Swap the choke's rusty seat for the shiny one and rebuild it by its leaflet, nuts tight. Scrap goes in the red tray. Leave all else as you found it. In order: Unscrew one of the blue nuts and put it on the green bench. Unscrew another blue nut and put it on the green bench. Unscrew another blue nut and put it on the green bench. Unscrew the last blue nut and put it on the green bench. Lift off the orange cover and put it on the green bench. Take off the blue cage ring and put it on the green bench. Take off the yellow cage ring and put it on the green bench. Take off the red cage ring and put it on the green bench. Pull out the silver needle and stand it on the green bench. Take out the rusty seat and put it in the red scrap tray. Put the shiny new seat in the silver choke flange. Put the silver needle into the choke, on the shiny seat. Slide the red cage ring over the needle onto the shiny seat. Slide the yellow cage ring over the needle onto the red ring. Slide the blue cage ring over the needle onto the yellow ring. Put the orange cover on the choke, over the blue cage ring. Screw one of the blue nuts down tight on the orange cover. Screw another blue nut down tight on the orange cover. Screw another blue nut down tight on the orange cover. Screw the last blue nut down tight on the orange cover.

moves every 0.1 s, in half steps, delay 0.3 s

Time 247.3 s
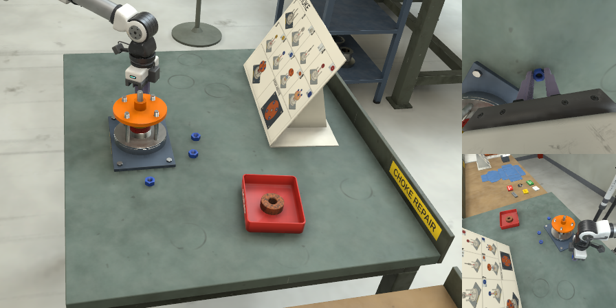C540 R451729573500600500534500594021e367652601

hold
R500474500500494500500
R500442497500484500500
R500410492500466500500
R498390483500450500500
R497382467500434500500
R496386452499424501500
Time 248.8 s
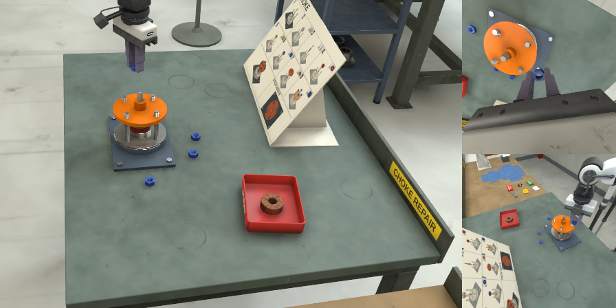C540 R449684542501600501416500554021e374619590

R498524445499446501500e544544495
R497526470500466500500
R499518490500484500500
hold
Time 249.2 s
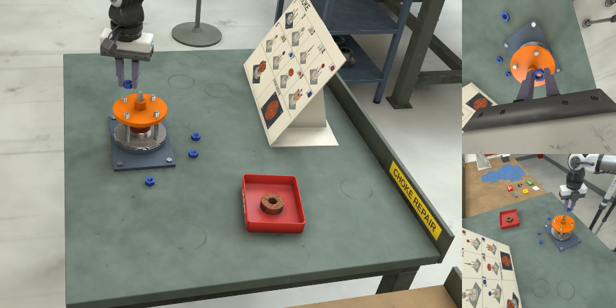C540 R448686522500600500400500499021e386627587

hold
R500500500
hold
hold
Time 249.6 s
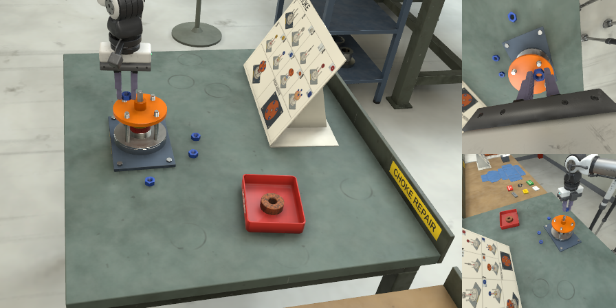C540 R448689520500600500401500488021e387628587

hold
R499516499
R500534497
R500542497
R500538500
R500530500
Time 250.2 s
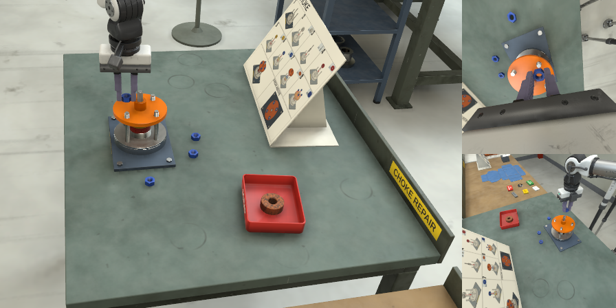C540 R448692520499600500401500488021e388629587

R500520500
R500516500
R500514500
R500508500
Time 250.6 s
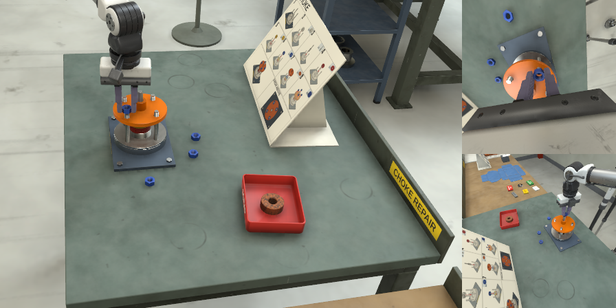C540 R448699519500600500401500488021e389632587

hold
hold
R500502500499546499500
R500502500499592499500
R500502500500612500500e504532507
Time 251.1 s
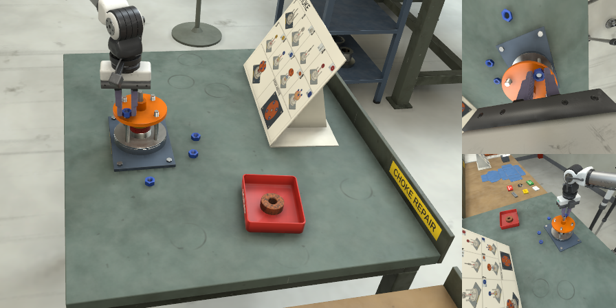C540 R448700520500600500401500488021e389633587

R500502500500614500500
R500502500499616499500
R500502500499616499500
R500502500499616499500
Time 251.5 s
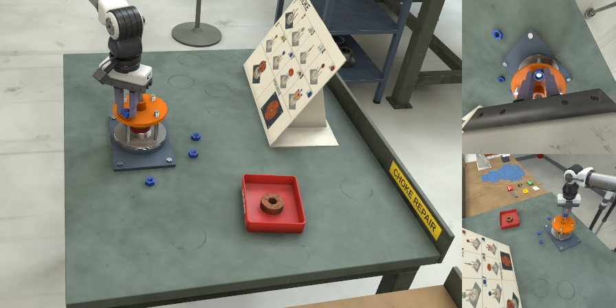C540 R448700520500600500408500539021e389636588

R500502500499616499500
R501502499499616499500
R501502499499616499500e503528503
R501502499499616499500
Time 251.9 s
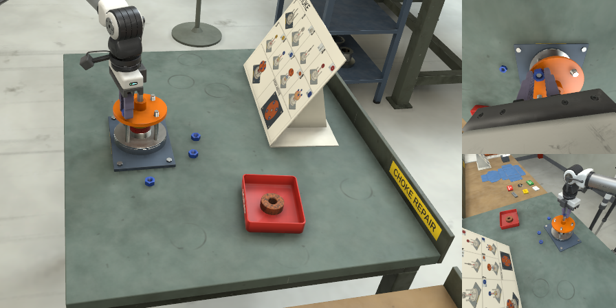C540 R448701520500600500477500597021e390642589

R501502499499616499500
R501502499499616499500
R500502497499616499500
R500502497499616499500
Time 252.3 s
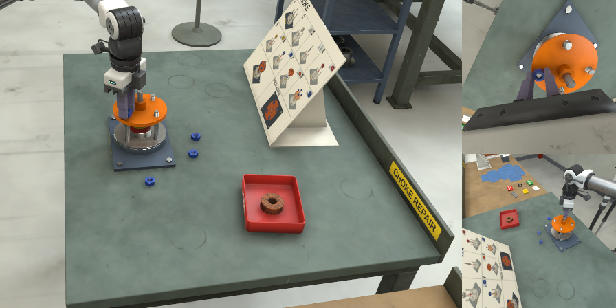C540 R448701520500600500548500588021e390646590

R500502497499618499500
R500502497500618500500e504520499
R500502497500616500500
R500502497500616500500
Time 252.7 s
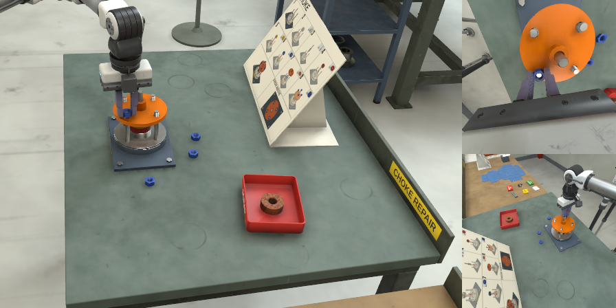C540 R448701520500600500597500523021e391649590

R499502499500616500500
R499502499500616500500
R499502499500616500500
R499502499500616500500
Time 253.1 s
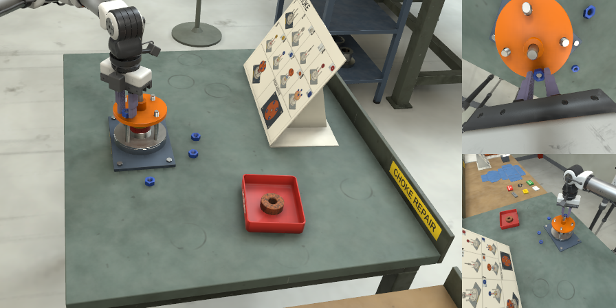C540 R448701520500600500576500435021e391653590

R499502499500616500500
R499502499500616500500
R499502499500610500510
R499502499500570500500e501516501
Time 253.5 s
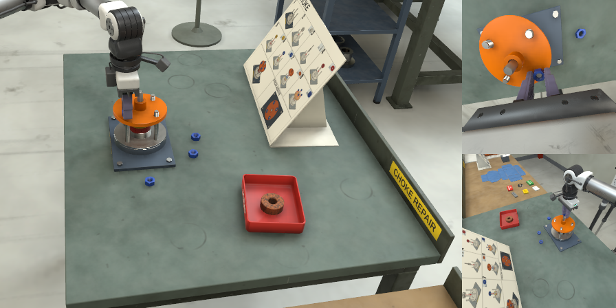C540 R448701520500600500503500400021e392654590

R499502499500528500500
hold
hold
hold
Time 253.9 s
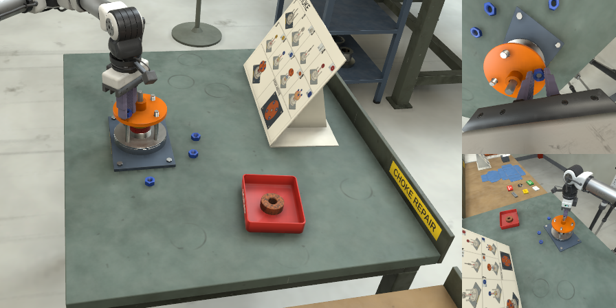C540 R448701520500600500444500417021e392657589

hold
hold
R500500500500492500500
R499500501500452500500
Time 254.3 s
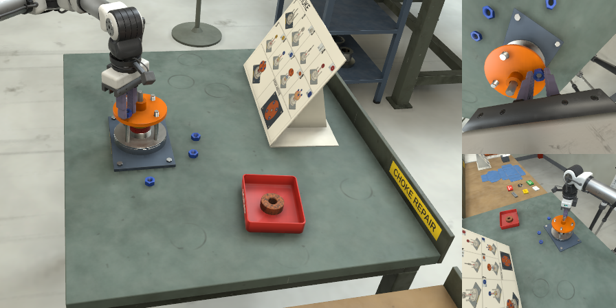C540 R448701519500600500443500418031e392657589

R501500501500408500500
R501500501500386500500
R500500500500380500500
R499500499499380501500
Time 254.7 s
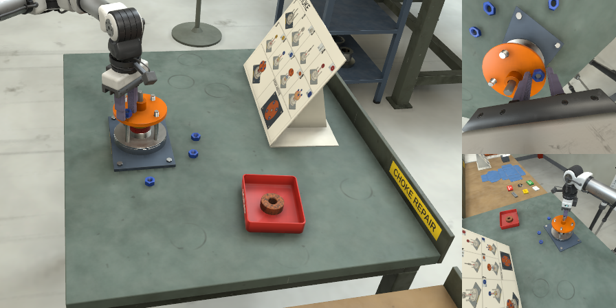C540 R448701520500600500464500407031e392656589

R500500500499380501500
R500500500500380500500e497496503
R500500500500380500500
R500500500500382500500
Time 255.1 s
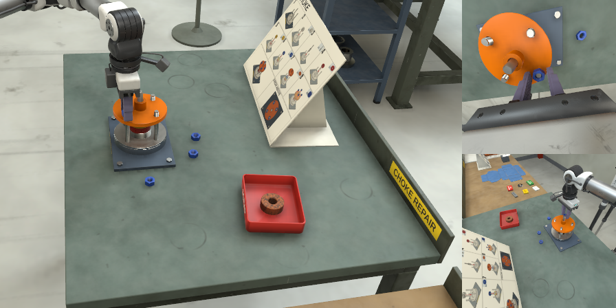C540 R448701519499600500548500412031e391653590

R500500500500382500500
R500500500500380500500
R500500500500380500500
R500500500500380500500
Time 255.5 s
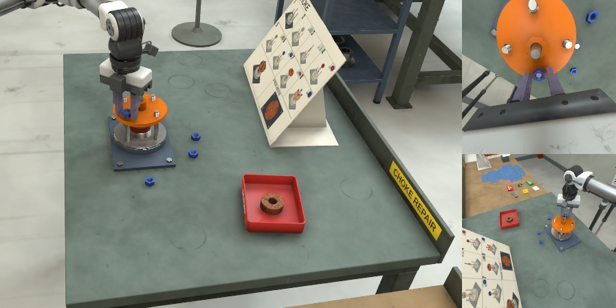C540 R448701520500600500598500480031e391651590

R500500500500380500500
R500498500500382500500
R500500500500382500500e497488500
R500500500500380500500
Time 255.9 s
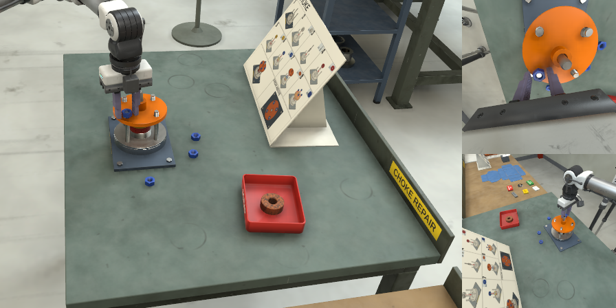C540 R448701520500600500578500563031e391647590

R500500500500380500500
R500500500500380500500
R500500500500380500500
R500500500500382500500
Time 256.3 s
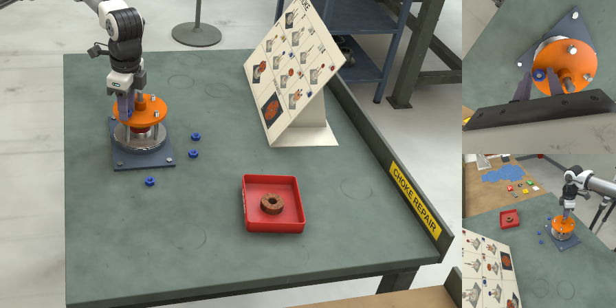C540 R448701520500600500513500599031e390645589

R500500500500382500500e496480498
R500500500500380500500
R500500500500388500469
R500498500500428500500
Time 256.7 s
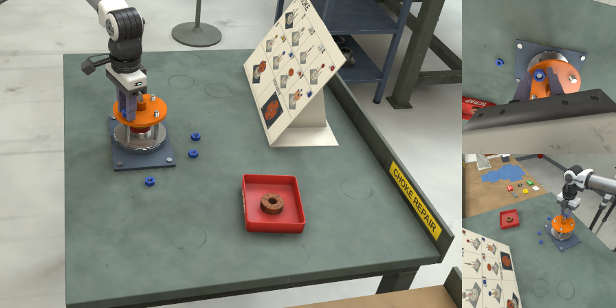C540 R448701520500600500425500566031e389638589

hold
R500500500
hold
hold
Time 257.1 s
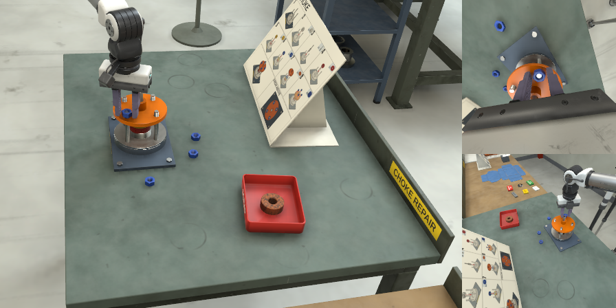C540 R448701520500600500400500508022e389635588

R500500500500548500500
R500500500500596500500e503526506
R500500500500618500500
R500500500500620500500
R500500500500620500500
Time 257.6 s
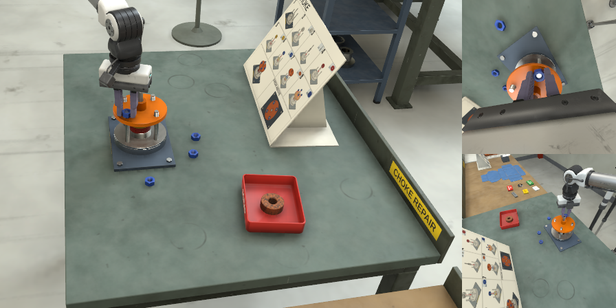C540 R448701520500600500405500531021e389637588

R500500500500620500500
R500500500500620500500e504526502
R501500499500620500500
R501500499500620500500
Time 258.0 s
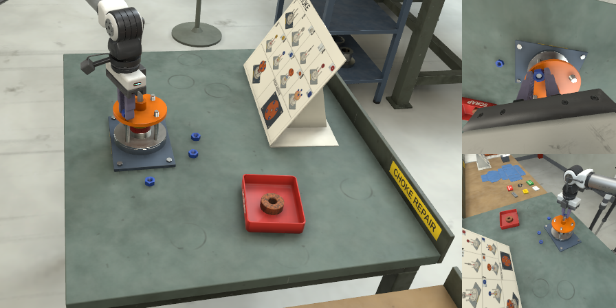C540 R448701520500600500462500592021e390642589

R501500499499620499500
R501500499499620499500
R501500499500620500500
R500500497500620500500
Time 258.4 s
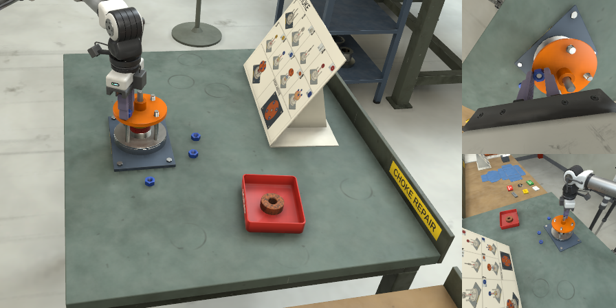C540 R448701520500600500537500593021e390646590

R500500497499620499500e503522500
R500500497500620500500
R500500497500620500500
R500500497499620499500
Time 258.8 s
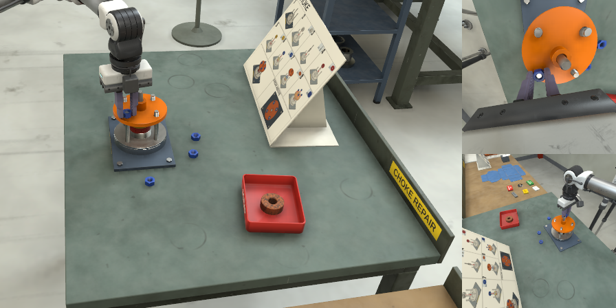C540 R448701520500600500598500521021e391650590

R500500497500620500500
R499500499500620500500
R499500499500620500500e503520500
R499500499500620500500
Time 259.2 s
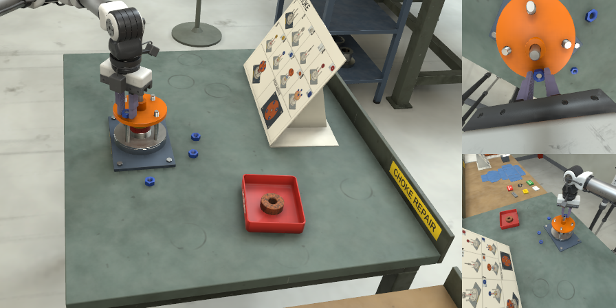C540 R448701520500600500585500447021e391652590

R499500499500620500500
R499500499500620500500
R499500499500612500510e501512501
R499500499500572500500
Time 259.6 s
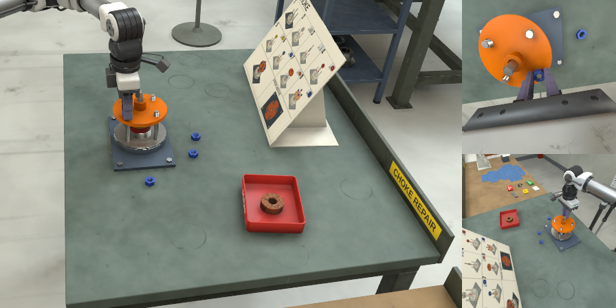C540 R448701520500600500514500401021e392655590

R499500499500528500500
hold
hold
hold
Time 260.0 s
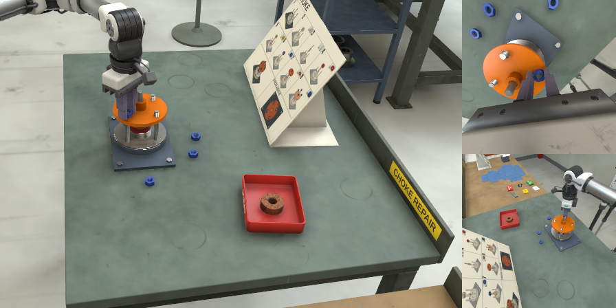C540 R448701520500600500442500418021e392657589

R500500503500492500500
R499500501500452500500
R500500500500408500500
R501500499500384500500
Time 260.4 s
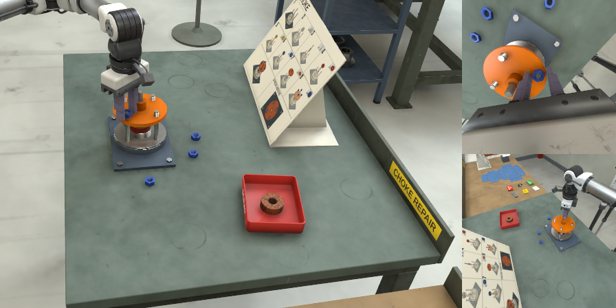C540 R448701519500600500442500418031e392657589

R500500500499380501500
R500500500499380501500
R500500500500380500500e499496501
R500500500500380500500
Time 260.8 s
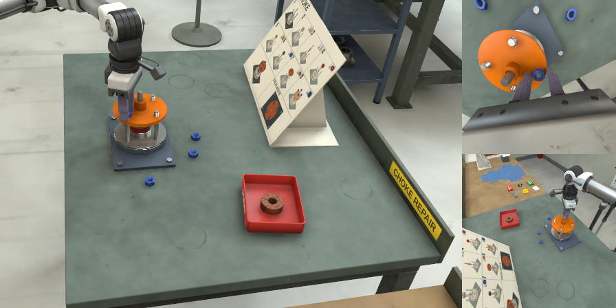C540 R448701519500600500505500400031e392655590

R500500500500382500500
R500500500500382500500
R500500500500380500500
R500500500500380500500
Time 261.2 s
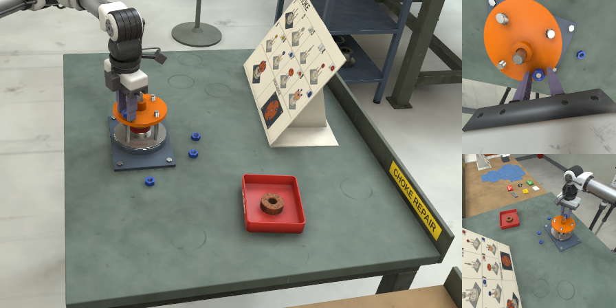C540 R448701520500600500573500431031e391654590

R500500500500380500500
R500500500499380501500
R500500500500380500500e497494503
R500500500500382500500
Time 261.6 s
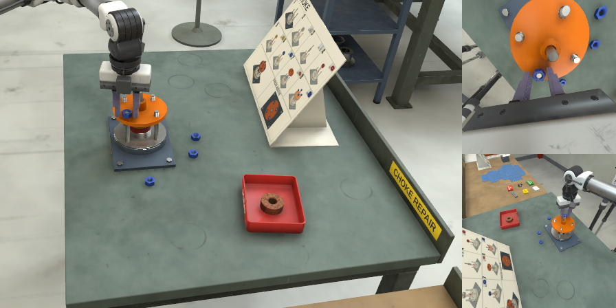C540 R448701520500600501598500522031e391649590

R499500499500382500500
R500500500500380500500
R500500500500380500500
R500500500500380500500
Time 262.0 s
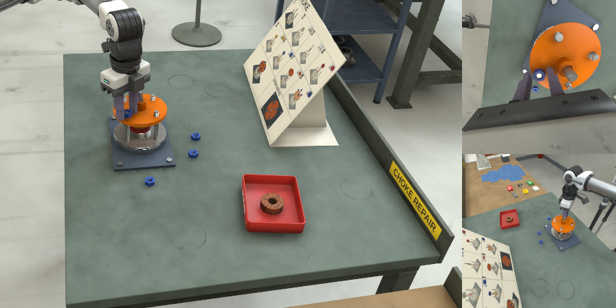C540 R448702520500600500555500583031e391648590

R500500500500380500500
R500500500500382500500
R500500500500382500500
R500500500500380500500
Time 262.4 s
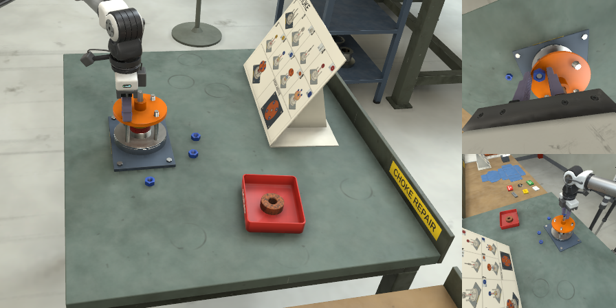C540 R448702520500600500471500596031e390643590

R500498500500388500469
R500500500500430500500
R500500500500474500500
hold
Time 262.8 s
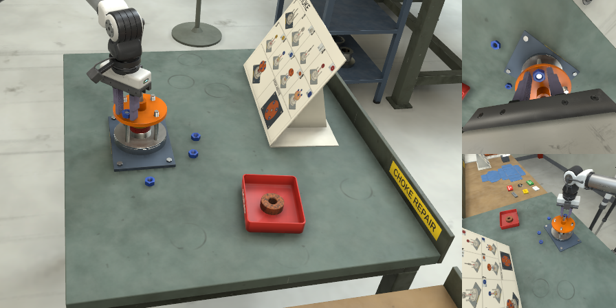C540 R448702520500600500408500540031e389638589

hold
R500500500500500500500
hold
hold
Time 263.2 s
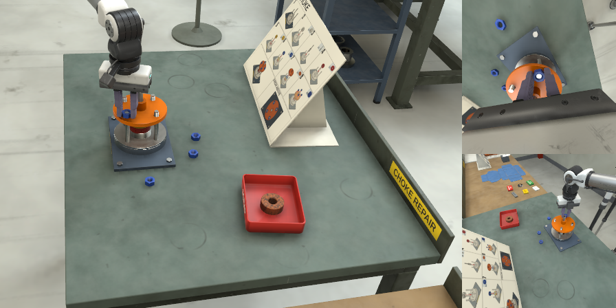C540 R448702520500600500400500509022e389636588

R500500500500548500500e500516503
R500500500500596500500
R500500500500618500500
R500500500500620500500
R500500500500620500500
R500500500500620500500e504526502
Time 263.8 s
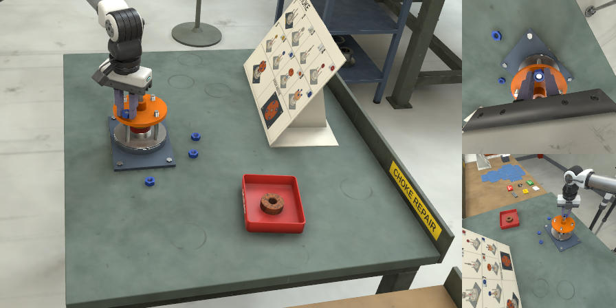C540 R448702520500600500409500542021e389639589

R501500499500620500500
R501500499499618499500
R501500499499618499500
R501500499500620500500
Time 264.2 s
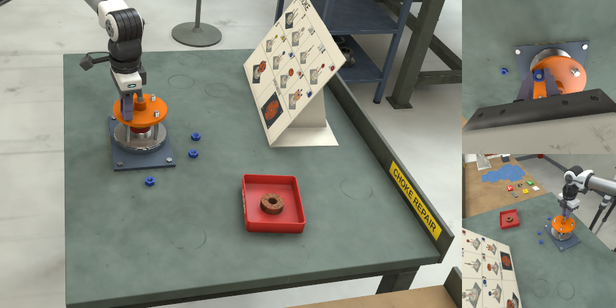C540 R448702520500600500474500596021e390643589

R501500499499620499500
R501500499499620499500
R500500497500620500500e504524502
R500500497500620500500
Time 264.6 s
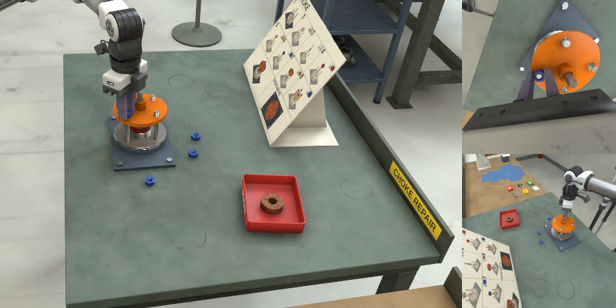C540 R448702520500600500557500582021e390647590

R500500497499620499500
R500500497499620499500
R500500497500620500500
R500500497500620500500e501516499
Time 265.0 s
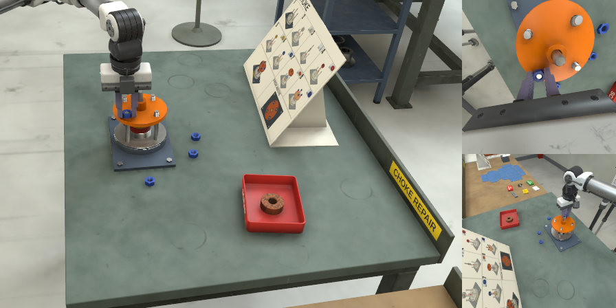C540 R448702520500600500600500499021e391652590

R499500499500620500500
R499500499500620500500
R497500497500620500500
R499500499500620500500
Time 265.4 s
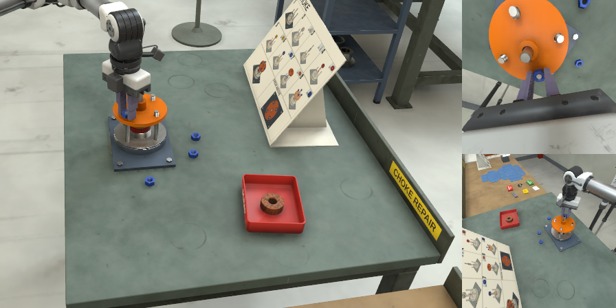C540 R448702520500600500563500422021e391654590

R499500499500620500500
R499500499500612500510
R499500499500572500500
hold
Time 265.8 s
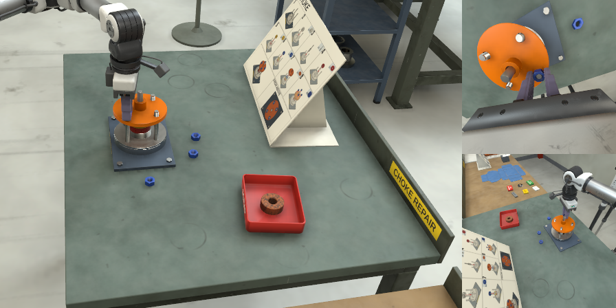C540 R448702520500600500492500400021e392656589

hold
hold
hold
R499500501500492500500
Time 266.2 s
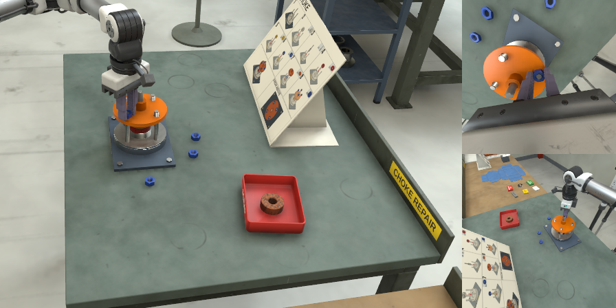C540 R448702520500600500442500419021e392657589

R500500500500452500500
R500500500500408500500e500496500
R500500500500386500500
R500500500500380500500
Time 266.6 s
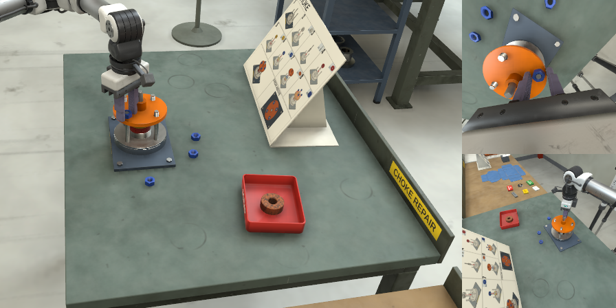C540 R448702520500600500444500417031e392657589

R500500500500380500500
R500500500500380500500e499494501
R500500500500380500500
R500500500497380500500
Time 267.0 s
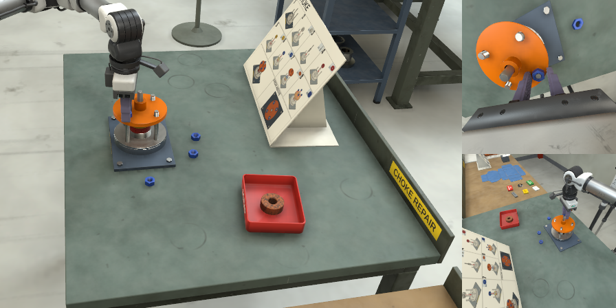C540 R448702519500600501526501404031e392654590

R500500500499382499500
R500500500500382500500
R500500500500380500500
R500500500499380501500
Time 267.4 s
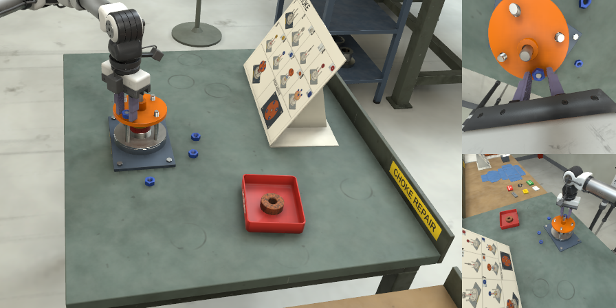C540 R448702519500600500586500449031e391653590

R500500500499380501500e497494503
R500500500500380500500
R500500500500382500500
R500500500500382500500
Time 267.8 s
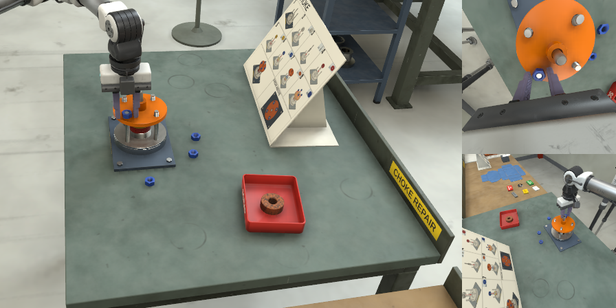C540 R448702519500600500595500532031e391650590

R500498500500380500500
R500500500500380500500
R500500500500380500500
R500500500500380500500
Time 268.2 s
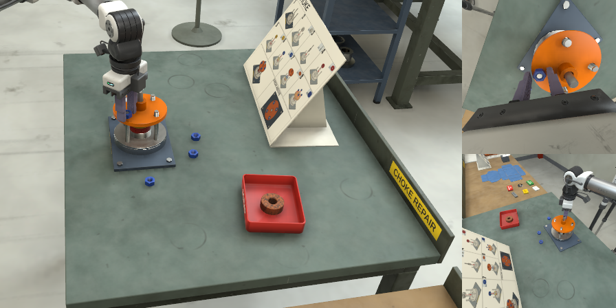C540 R448702520500600500536500593031e390647590

R500500500499380501500
R500500500499382501500
R501500501500382500500e497486497
R500500500500388500469
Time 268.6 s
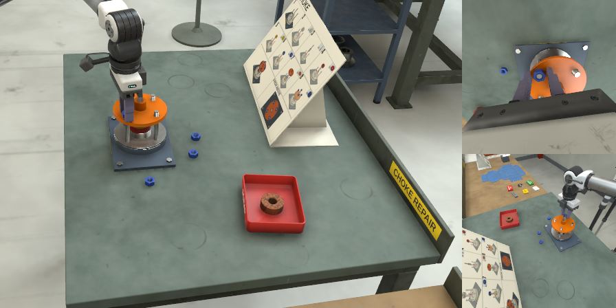C540 R448702519500600500451500587031e390642589

R500500500500428500500
R500498500
R500500500500496500500
R500500500
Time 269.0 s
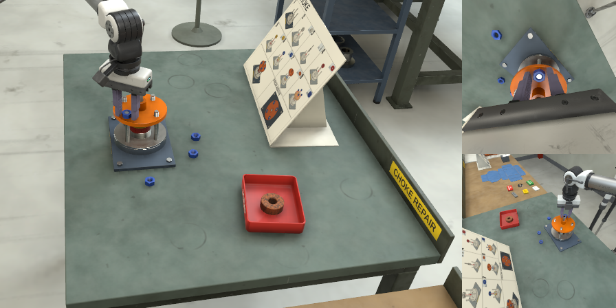C540 R448702520500600500401500514031e389638589

hold
hold
hold
R500500500500548500500
